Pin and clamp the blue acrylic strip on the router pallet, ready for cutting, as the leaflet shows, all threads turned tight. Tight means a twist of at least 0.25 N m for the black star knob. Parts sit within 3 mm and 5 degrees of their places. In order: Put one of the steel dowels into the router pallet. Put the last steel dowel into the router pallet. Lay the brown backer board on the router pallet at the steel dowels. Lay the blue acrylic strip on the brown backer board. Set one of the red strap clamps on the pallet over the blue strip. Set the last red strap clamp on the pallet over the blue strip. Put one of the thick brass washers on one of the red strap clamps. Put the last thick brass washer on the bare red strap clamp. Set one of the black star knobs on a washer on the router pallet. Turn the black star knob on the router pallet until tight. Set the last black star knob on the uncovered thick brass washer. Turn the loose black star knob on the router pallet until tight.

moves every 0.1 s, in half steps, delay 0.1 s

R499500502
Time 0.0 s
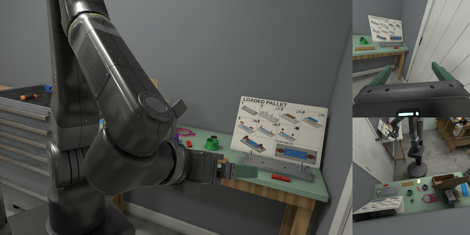C518 R530557353578531554562470427110e449469375

B500502500
B500507500
B500514500
B500521500
B500529500
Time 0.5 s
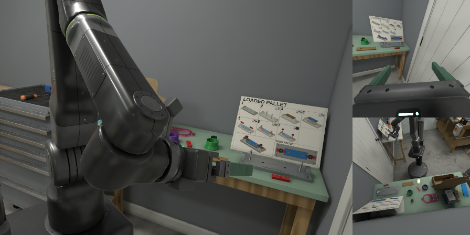C518 R528557355578531554562471427110e447469377

B499535500
B499541500
B500547500
B500552501
B499557501
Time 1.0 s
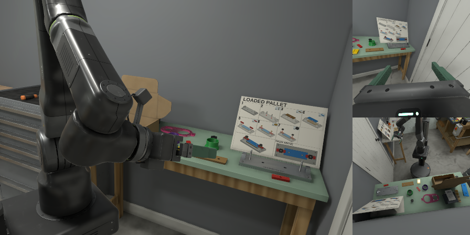C518 R513557371578531554562471427110e434469391

B499561500
B500565500
B500568500
B499571500
B499572500
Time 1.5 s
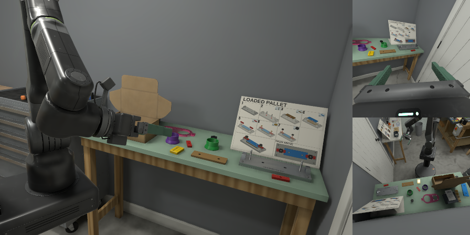C518 R487557399578531554562471428110e405469421

B499573501
B499573501
B499573500
B500572500
B500570500
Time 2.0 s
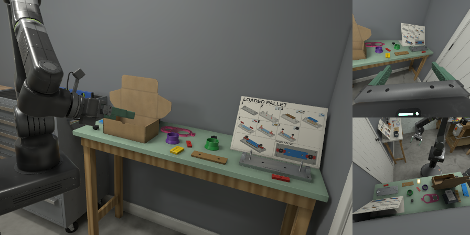C518 R462557425578531554562471428110e383469444

B499567501
B499564501
B499560500
B500556500
B500551500
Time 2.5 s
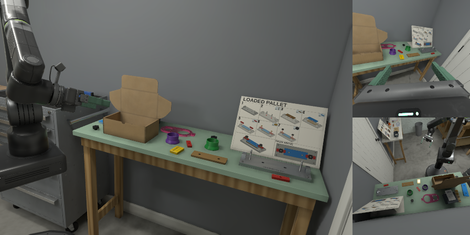C518 R438557450578531554562470428110e359469469

B500545500
B499539500
B499533500
B500526500
B500519500
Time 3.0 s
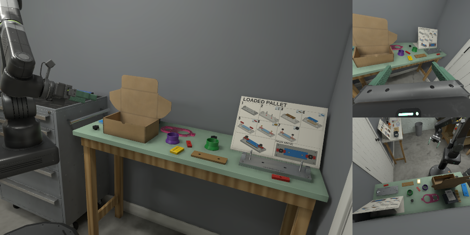C518 R423557466578531554562470428110e343469486

B500512500
B500506500
hold
hold
hold
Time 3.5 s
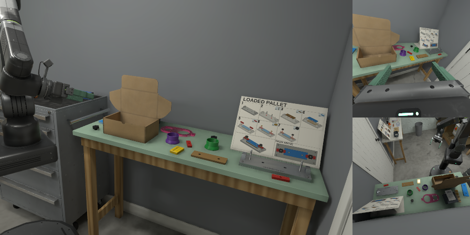C518 R420557469578531554562470428110e338469491

hold
R506490542484480491495
R513482581468460482488
R517478608458446474500
R519474617453438469487
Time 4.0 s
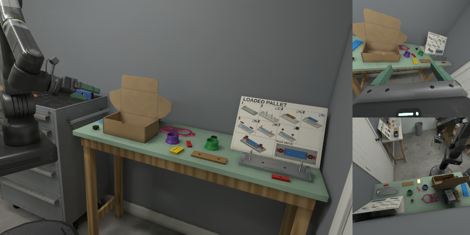C518 R422555480569534564571455446098e338469493

R518472619455436463500
R518472619458434460493
R515474620460434459500
R516474618464436455492
R514472617467436452500
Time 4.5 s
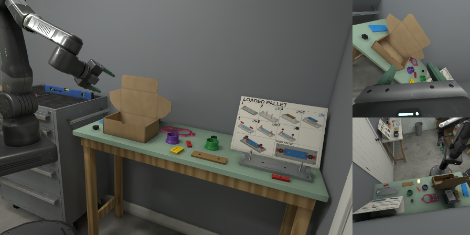C518 R427548511539545580560421515076e335469499

R514472617469436451493
R517474616472436449500
R517474614475438446493
R517476614477440445500
R517476616477440445493
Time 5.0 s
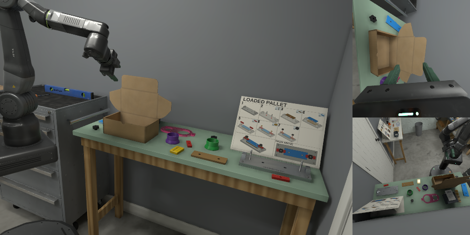C518 R431541542514556582498417556062e337469501

R517478616480440444500
R517480616480442444492
R519484615482442442500
R517488614482442442492
R519496615480442442500
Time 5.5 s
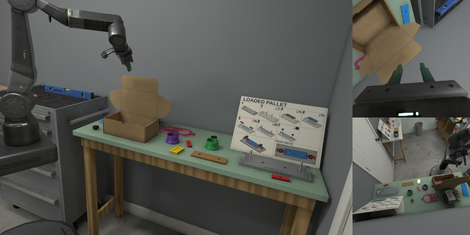C518 R437536576502569573424453546039e349470509

R517502614480440442493
R515516614478440443500
R515530609475440444500
R512546602473438446500
R511558593470436447500
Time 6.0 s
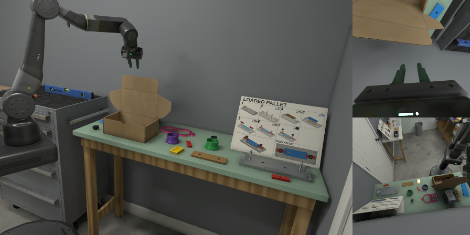C518 R441541604503581559400502503032e358474522

R508568582468436448500
R505576573467434450500
R502584561466432454500
R501592552465432456500
R499600544467430458500
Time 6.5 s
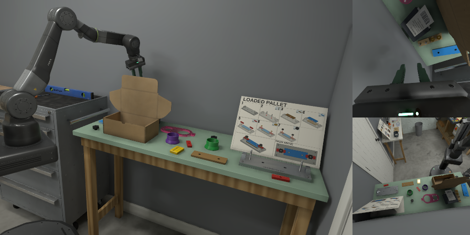C518 R444561624513593536428534439032e366484543

R495606536466428460500
R495608530466428462500
R494610525467426465500
R495608522468426469500
R495604517468430474500
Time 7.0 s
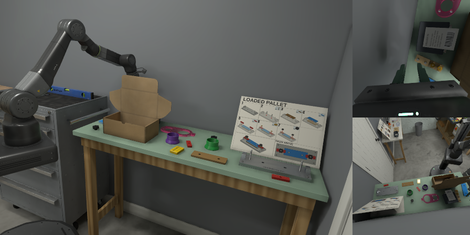C518 R443591634528594519496521402032e369494560

R496586511473440479500
R498566506480454483500
R498542501490476491500
R498526499497492497500
hold
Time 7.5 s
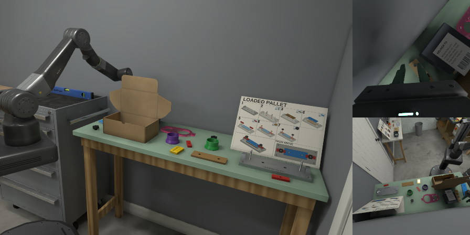C518 R442609637535593514538500408032e370504571

R499502496
hold
hold
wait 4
R499496496
hold
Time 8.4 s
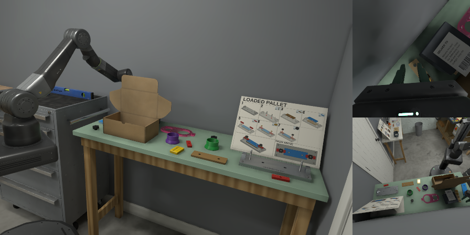C518 R442610636535593514538500408032e371504571

R501498498
hold
hold
R499498498
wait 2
R502522492
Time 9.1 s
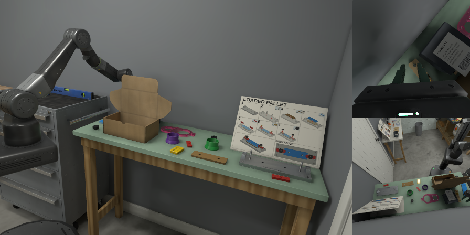C518 R442610636535593514538500408032e371504571

R505546489
R506558487
R505550489
R503538490
R499524496
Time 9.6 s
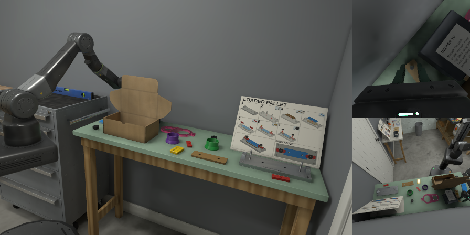C518 R444623634535593514538500408032e374510574

R499510498
R499502498
hold
R501498498500500500476
hold
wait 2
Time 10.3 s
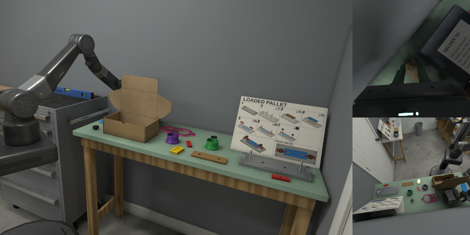C518 R444625634535593514538500408032e375511575

hold
hold
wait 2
R499464498
R501430496502502501500
R509402486502506501500
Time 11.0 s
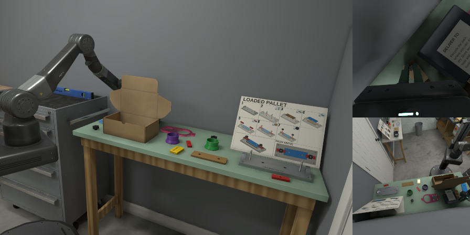C518 R444620634535593514538500408011e373507572

R521394473499510502500
R536392463498510501500
R551396457496510501500
R561404452494510498500
R566410447493508496500
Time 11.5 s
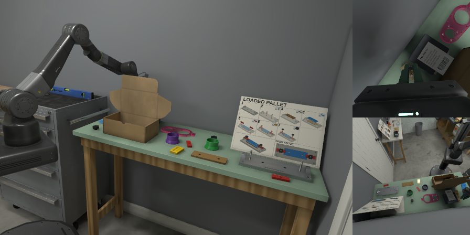C518 R451595627535593511531499405011e372498563

R570418442493508496500
R573420439493510496500
R576424438493510496500
R576428436495512494500
R578434430497514495500
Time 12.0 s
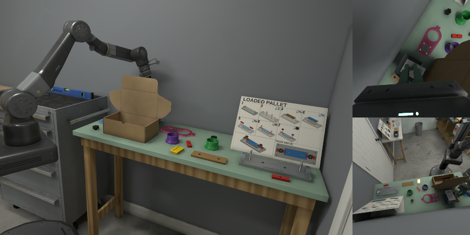C518 R470573612538592502523492403011e378496555

R577438425501514496500
R575448420505516497500
R573458414509520497500
R569474406513524500500
R562490400518528501500
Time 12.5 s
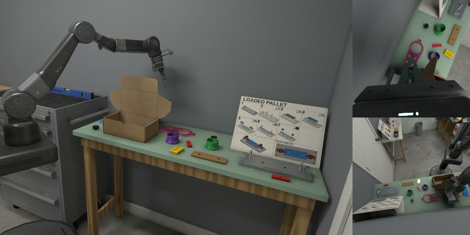C518 R491558591541591498508495400011e387497547

R551510394520530504500
R541522393520532504500
R532540395513530504500
R525554399510526503500
R517568405503522503500
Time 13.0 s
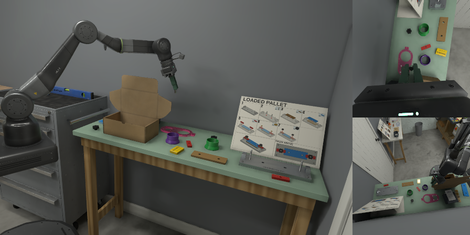C518 R505562563538593502480511403011e395497535

R511578411499518502500
R506586418495514503500
R503590421491512501500
R500592425487510500500
R499592429487506500500
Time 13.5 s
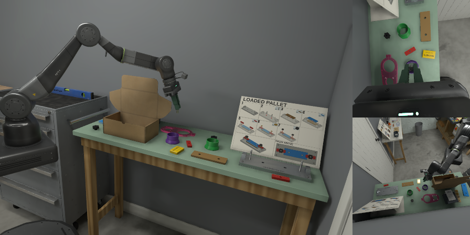C518 R509584540535593496465509407011e401499528

R497578441487502500500
R497560455490500499500
R496532478494500500500
hold
R498498499
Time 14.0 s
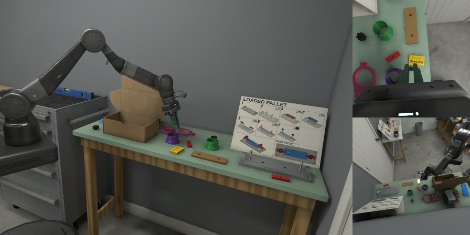C518 R509603526534593486462500407011e408505525

hold
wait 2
R496496501
R495496503
hold
hold
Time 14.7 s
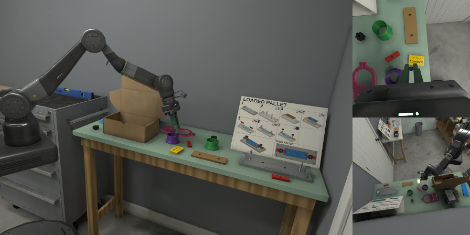C518 R508603526534593486462499407011e408505526

hold
B501498500
B504491500
R498498499 B509480500
B513470500
B517461500
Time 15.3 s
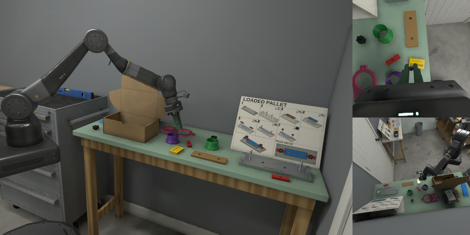C518 R516603523534593485462499407011e415505522

B520453500
B523447501
B526443501
B527440500
B527438500
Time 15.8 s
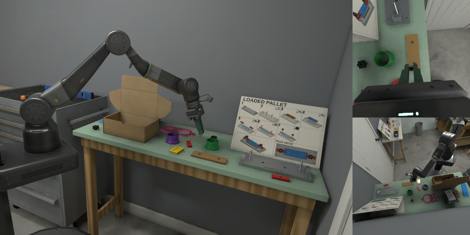C518 R545603511534593485462499407011e444505510

B527439500
B526442500
B523446500
B521452501
B518459500
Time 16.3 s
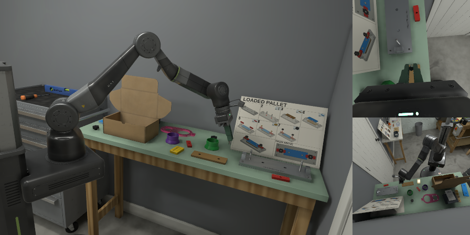C518 R573603499534593486462499407011e469505500

B514468500
B509478500
B505488500
hold
hold
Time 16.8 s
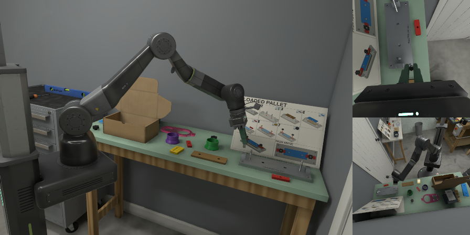C518 R586603494534593486462500407011e484504493

hold
hold
hold
hold
hold
R535506490496500499500
